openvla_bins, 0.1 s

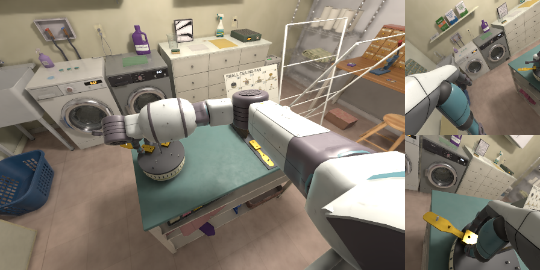R -276 56 735, -3 70 72, 23 -69 68, 31, tips 22 32 153, 30 83 155, 6 84 154. L -591 46 132, 0 69 72, 42 65 -63, 119, tips 21 14 152, 30 -130 154, 6 -130 154. Base. Head -25 46. Camera 685, 0 -69 -72

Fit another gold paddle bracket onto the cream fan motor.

128 129 129 128 128 128 34 128 128 128 128 128 128 128 128 128 128 128 128 128 128 128 255 128 128 128 128 128 128 128 128 128 128 128 128 128 128
